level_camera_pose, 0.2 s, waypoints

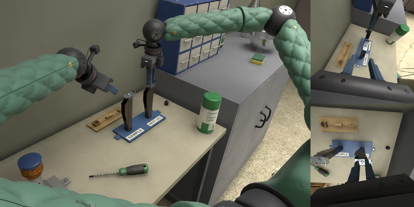R 14 469 910, -1 100 1, 40 -1 91, 16. L -130 427 742, 41 69 60, 83 0 -56, 38. Camera 674, 4 54 84, 100 -7 0
R503617478499600501540499591016 L467607436541569560583500444038

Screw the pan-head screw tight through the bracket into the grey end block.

R506611477494600507537496593016
